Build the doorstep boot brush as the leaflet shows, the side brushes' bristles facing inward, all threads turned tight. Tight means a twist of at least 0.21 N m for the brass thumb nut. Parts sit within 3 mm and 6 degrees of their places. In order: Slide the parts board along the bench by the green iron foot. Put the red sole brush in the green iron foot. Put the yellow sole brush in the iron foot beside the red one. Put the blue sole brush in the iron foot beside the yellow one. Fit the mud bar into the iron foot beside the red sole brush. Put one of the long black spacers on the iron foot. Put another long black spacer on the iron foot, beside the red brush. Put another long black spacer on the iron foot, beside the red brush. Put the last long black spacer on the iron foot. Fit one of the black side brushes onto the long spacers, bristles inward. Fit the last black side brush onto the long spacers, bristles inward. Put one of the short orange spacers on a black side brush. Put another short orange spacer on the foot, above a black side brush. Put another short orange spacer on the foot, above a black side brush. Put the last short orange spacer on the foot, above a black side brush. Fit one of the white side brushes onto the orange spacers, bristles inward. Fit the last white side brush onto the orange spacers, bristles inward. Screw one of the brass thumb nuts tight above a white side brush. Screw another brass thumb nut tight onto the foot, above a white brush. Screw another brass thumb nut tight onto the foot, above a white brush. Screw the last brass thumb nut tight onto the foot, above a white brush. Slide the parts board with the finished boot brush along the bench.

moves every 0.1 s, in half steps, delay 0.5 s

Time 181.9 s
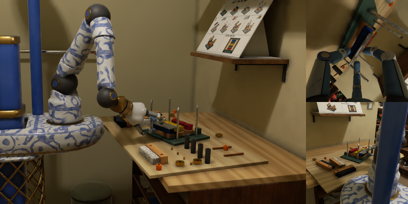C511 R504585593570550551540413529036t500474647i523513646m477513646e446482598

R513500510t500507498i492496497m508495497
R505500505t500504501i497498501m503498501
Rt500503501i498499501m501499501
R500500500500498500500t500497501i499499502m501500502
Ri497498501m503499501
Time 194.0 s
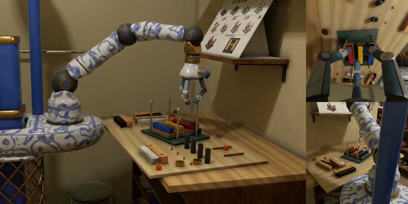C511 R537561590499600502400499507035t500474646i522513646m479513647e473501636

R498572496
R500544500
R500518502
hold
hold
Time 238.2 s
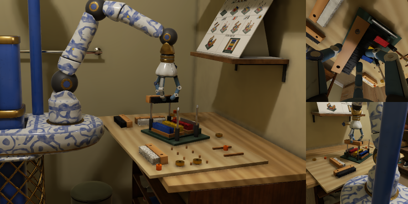C511 R514562623498600502559503419052t500455647i521519644m480519644e439473636

R502502500m507489496
hold
R500502500
R498502500
R498502500
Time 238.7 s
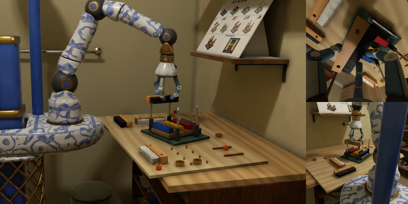C511 R514563623499600502559502419052t500455647i521519644m479519644e439473636

R500502498
hold
hold
hold
R500516500
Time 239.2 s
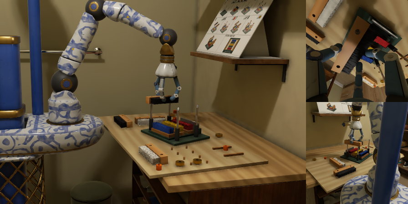C511 R514563623499600502559502419052t500455647i521519644m479519644e439474636

R500536500
R500556500e522512515
R500566500
R500560500
R498544498
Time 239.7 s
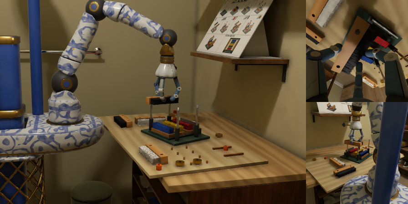C511 R514565623499600502559502419052t500455647i521519644m479519644e440474636

R498522498
hold
hold
R500500500t500510499i497495499m503494499
Rt500499500i499500500m501500500
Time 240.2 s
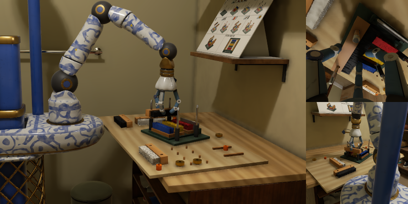C511 R514579623498600502559503419052t500455647i521519644m480519644e445477639

R500498500i501500500m499500500
R500496500t500499500i502500500m498500500
R500478500t500499500i503501500m498501500
R500456500498500500500t500498500i503501500m497501500
R500424500498500498500t500492499i514505501m486505501
R500408500498500498500t500492500i519506502m481506502
R500416500498500498500t500496500i517504502m483504502
R500440500498500500500t500501500i510502501m490502501
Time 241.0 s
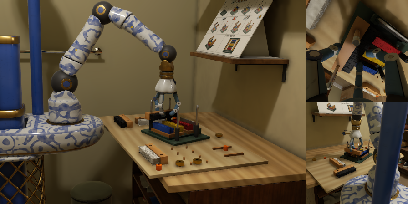C511 R514579623498600502559502419056t500452647i522520644m478520644e445477638

R500468500t500503500i505500501m495500500
Rt500504500
hold
hold
B501497500
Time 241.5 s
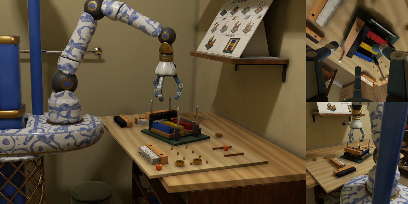C511 R514559623500600500559500419086t500445647i541525646m459525647e437473636

B502487500
B505473500
B507459500
B509449500
B510444500
B510443500
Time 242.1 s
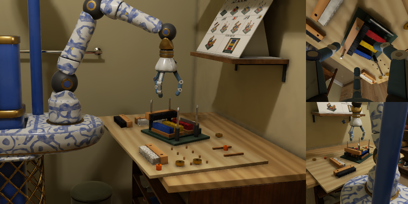C511 R514558622500600500559500419086t500449647i544525647m456525646e437472635

B509445500
B508452500
B507463500
B505476500
hold
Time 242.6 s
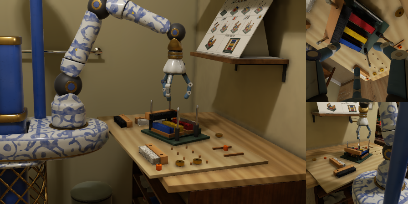C511 R524558600500600500559500419086t500449647i544525647m456525646e448472611

hold
hold
hold
hold
hold
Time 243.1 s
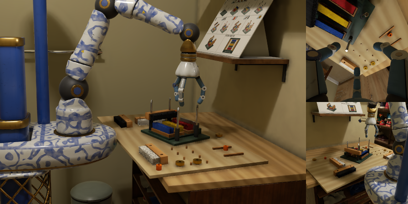C511 R533558582500600500559500419086t500449647i544525647m456525646e456473595

R500496500
R500476500
R498456502500496500500
R489444511500482500500
R479448522500462500500t500498500i503501500m497502500
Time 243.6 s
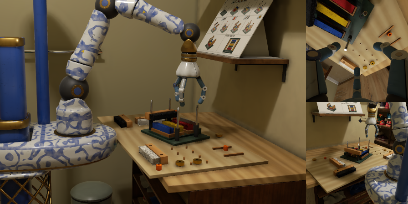C511 R533558582500600500559500419086t500449647i544525647m456525646e456472596

R463476538500434500500t500496500i504502500m496502500
R452508551500410500500
R445526560500396500500t500498500
R440530563500390502500
R438532563500388502500
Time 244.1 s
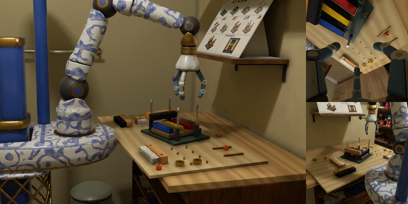C511 R531549584500600500566500425086t500449647i544525647m456525646e451471594

R440532563500388502500
R440532563500390500500
R440532561502390500500
R440530561502390502500
R440530561500388502500
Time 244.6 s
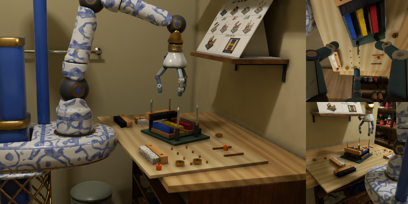C511 R518552598500600500600500501094t500445647i547527647m453527646e438467590

R440532563500388502500
R440532563502390500500
R440532563502390502500
R440530561500388502500
R440530561500388500500
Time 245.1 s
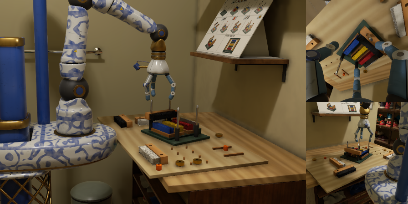C511 R502561614500600500553500585094t500445647i548527647m453527646e431466588

R440532561502390500500
R440532561502390502500
R442532562500388502500
R442530562500388500500
R442532562502392500500
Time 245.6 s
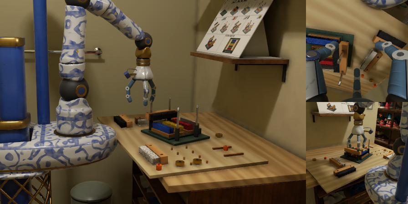C511 R486569631500600499456501590094t500445647i548527647m453527646e429466589

R449538552502406502500
R461544542502426502500
R477548523502456500500
R491546509502484500500
R498528502
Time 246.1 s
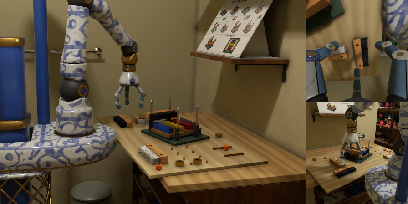C511 R471578647501600499401501510094t500445647i548527647m453527646e431467595

R500510500
hold
R500498498500500500500
R500502498t500503500i498499500m503498500
R500522498i497498500m504498500
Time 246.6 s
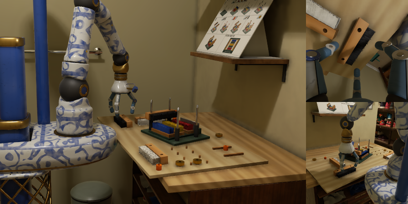C511 R463588654500600500406500465094t500445647i548527647m453527646e435468603

R502538498t500508500i491495500m510495500
R502530498t500504500i497498500m503498500
Rt500505500i496498500m504497500
Rt500505500i496498500m504497500
hold
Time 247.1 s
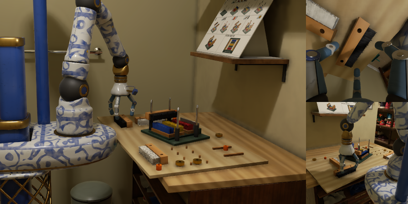C511 R463591654500600500406500465090t500447647i546526647m455526646e437469605

Rt500505500i496498500m504498500
Rt500499500i496497500m499500500
Rt500499500i496497500
Ri496497500
Ri496497500
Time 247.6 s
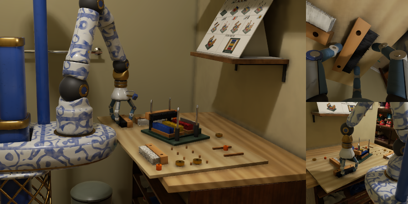C511 R463595654500600500406500466074t500454647i539523647m462522646e438470608

Ri495497500
Rt500503500i497498499m503498500
Rt500510498i491494497m511494498
Rt500516497i484489495m519490496
R500496500t500518496i483488494m518489495
R500476500t500521496i485486494m513488496
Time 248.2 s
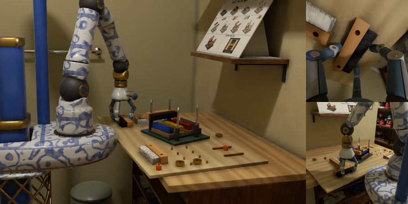C511 R463595654500600500406500466072t500453647i534521647m461522646e438470608

R500450500t500522495i489485495m507489497
R500418500t500520496i492485496m505488498
R502394500i493484496
R502380498500502500500i493483496m504487497
R506380497500504500500i494483496m504487497
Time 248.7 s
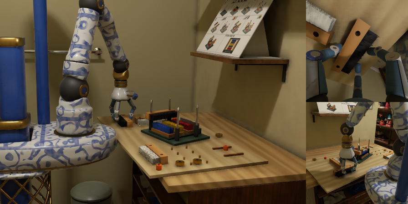C511 R463594654500600500406500466056t500455647i524519645m474519645e437469606

R518396486498510500500
R536418472498520502500i495483495m503487497
R558446457500532502500
R575468443500542500500i496482495m502487497
R589486430498550500500
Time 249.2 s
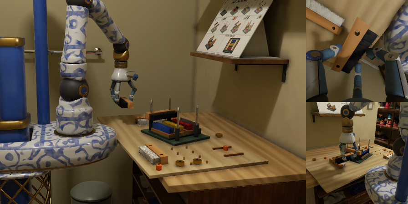C511 R464567654500600501406501467056t500454647i524518645m474518645e427466591

R596494425498554500500i497483496m501487497
R598500421500556500500
R600500421500558498500m500487498
R600500419498558498500
R602500422498558500500
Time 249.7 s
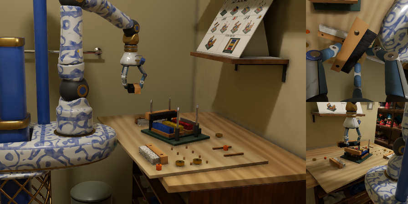C511 R477554643500600500400500492056t500453647i525517645m474517645e424466586

R600500421498558500500
R600500421498556498500
R593498427498552498500e561514527
R582500435498546498500
R558510457498532498500
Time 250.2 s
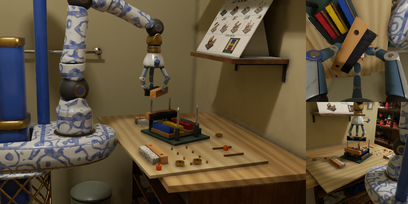C511 R506554621499600501412499547057t500453647i525517645m473516645e434467591

R531518476498518498500
R511512491
R502504498500502498500
R500500500
hold
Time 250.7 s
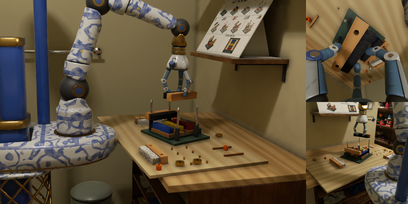C511 R527554604499600500439499579057t500453647i525517645m473516645e449470596

R502500498
R508502487502498500500
R511504477504498500500
R510506481504498500500
R505506493
R500508500
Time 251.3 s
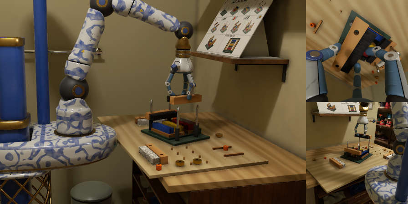C511 R529556602500600500441500581057t500453647i525517645m473516645e451471597

R498510500
R500514500
R500518500
R500520500
R500518500t500523495i497484497m499488498
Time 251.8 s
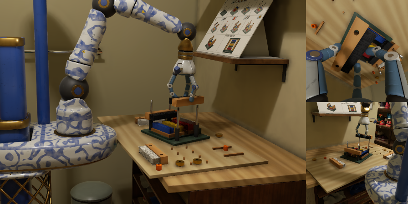C511 R531558599500600503440498580057t500453647i525517645m473516645e453471596

R500510500
R500508500502500500500
R500504500
hold
R500502502
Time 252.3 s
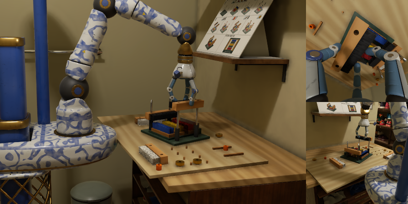C511 R531562599500600502440498580057t500453647i525517645m473516645e454472597

R500516502
R500534500
R500556500
R500566500
R500560502
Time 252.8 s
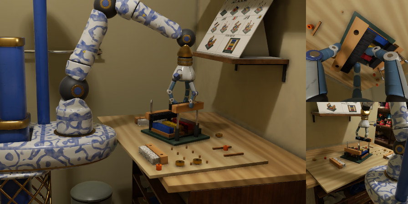C511 R531563599500600503440497580057t500452647i525517646m473516645e454472597

R500546502
R500524500
hold
hold
R500500500t500512498i497495498m501496499
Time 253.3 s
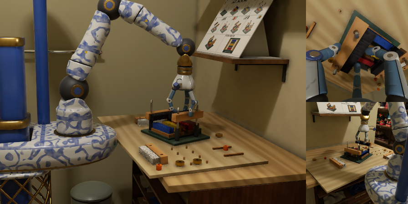C511 R531575599500600503440497580057t500452647i525517646m473516645e460475599

Rt500501500i499500500m501500500
Rt500499500i501500500m499500500
R500496500t500498500i502500500m498500500
R500476500t500498500i503500500m497500500
R500450500t500498500i503501500m497501500
R498416500t500493500i513506501m488507501
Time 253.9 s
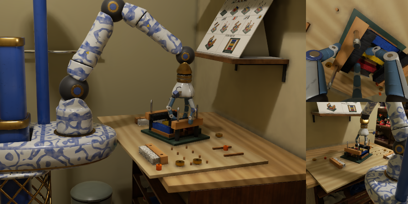C511 R531580599500600503440498580057t500452647i524517645m473517645e461475599

R500394498t500494500i516507501m486507501
R497394490500502500500t500498500i514506501m488506501
R492412479500506500500t500502500i508503500
R485452454500510502500t500504500
R477494427500514502500i497498500m503498500
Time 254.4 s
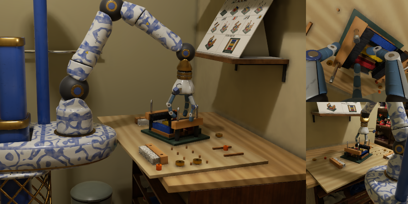C511 R531573599500600503440498580064t500448647i528519646m470518645e456473597

R469530406498518502500t500507500i492495500m508495500
R464548395498520502500t500512500i490494500m510494500
R462554393498522502500t500512500i490494500m511494500e501500488
R465556391498522500500t500512500i490494500m511494500
R464556393498522500500t500512500i489494500m511494500
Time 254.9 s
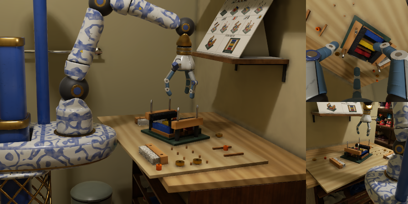C511 R528553592500600503444498583087t500446647i543525647m457525647e449470592

R463556389498522500500t500513500i495497500m505498500
R463556389498522502500t500506500i495497500m505497500
R463556391496522500500t500505500
R463556391496522500500t500504498i494496498m506496498
R465554391498522500500t500502500i499499500m501499500
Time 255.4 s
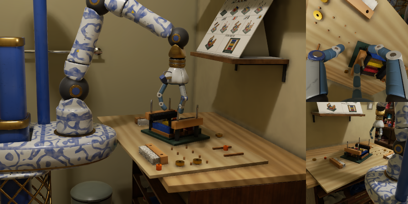C511 R520564568500600502459498591058t500460647i531518647m469518647e449470589

R466552395498522500500t500501500
R469550406496520500500
R477544437496514500500
R490538467e530520483
R497522490498502500500
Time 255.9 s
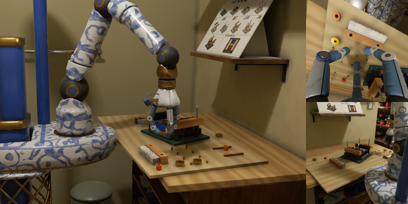C511 R510580536500600501480499598034t500474646i521512646m479512646e461474580

R500508498
hold
R500500500500500500500
R502500500
R509508495
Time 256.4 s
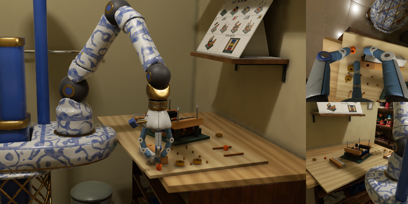C511 R504592518500600500492500600036t500474646i522513647m478513647e469480573

R515518492t500502500i497498500m503499500
R513526491i497499499m502499499
R506526497t500505498i493496497m507496497
R502516498t500504500i496498500m504498500
Rt500504501
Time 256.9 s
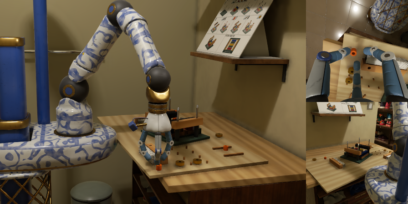C511 R505593518500600500492500600036t500474646i522513647m478513647e470481572

Ri498499501m501499501
Rt500504500i497498500m503498500
Rt500506500i496498500m504498500
Ri496498500
Rt500505500i496498500m504498500
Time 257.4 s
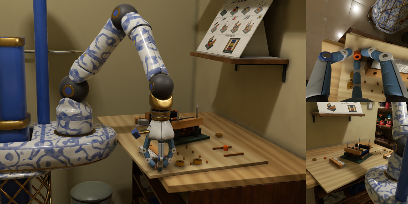C511 R507598516500600500492500600024t500479646i517510646m483510646e474484570

Rt500501500i499499500m501500500
Rt500504497i495497497m505497497
Rt500508495i490494494m510494494
Rt500510495i488493493m512493493
R500496502m511493494
